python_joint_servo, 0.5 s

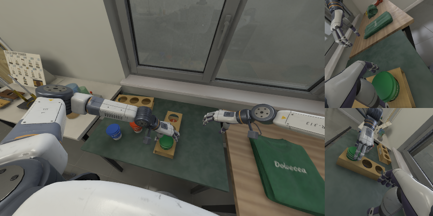R joints 100 53 -124 105 -50 28 125, 505 -149 896, 3 13 -99, 26 96 14, 73, tips 15 3 125, 21 91 126, 4 91 125, -13 91 122, -27 93 108. L joints 76 50 -106 122 63 -36 7, 402 80 825, 0 0 -100, -31 95 0, 96, tips 15 13 123, 24 -106 124, 6 -106 125, -10 -40 62, -22 -40 56. Torso joints 686. Base. Camera 126 22 1396, 65 19 -74, 28 -96 0
right.servo_j([1.753, 0.925, -2.158, 1.831, -0.878, 0.483, 2.187])
right.gripper.move(0.073)
right.move_thumb(0.015, 0.003, 0.125)
right.move_index(0.021, 0.091, 0.126)
right.move_middle(0.004, 0.091, 0.125)
right.move_ring(-0.013, 0.091, 0.122)
right.move_little(-0.027, 0.093, 0.108)
left.servo_j([1.320, 0.876, -1.848, 2.121, 1.098, -0.626, 0.124])
left.gripper.move(0.096)
left.move_thumb(0.015, 0.013, 0.123)
left.move_index(0.024, -0.106, 0.124)
left.move_middle(0.006, -0.106, 0.125)
left.move_ring(-0.010, -0.040, 0.062)
left.move_little(-0.022, -0.040, 0.056)
torso.move(0.686)
base.move(0.000, 0.000, 0.000)

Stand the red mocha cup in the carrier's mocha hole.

right.servo_j([1.750, 0.925, -2.157, 1.828, -0.877, 0.483, 2.184])
right.gripper.move(0.072)
right.move_ring(-0.013, 0.091, 0.121)
left.servo_j([1.439, 1.077, -1.860, 2.117, 1.415, -0.625, -0.186])
left.move_middle(0.006, -0.107, 0.125)
left.move_ring(-0.010, -0.041, 0.066)
left.move_little(-0.022, -0.040, 0.058)
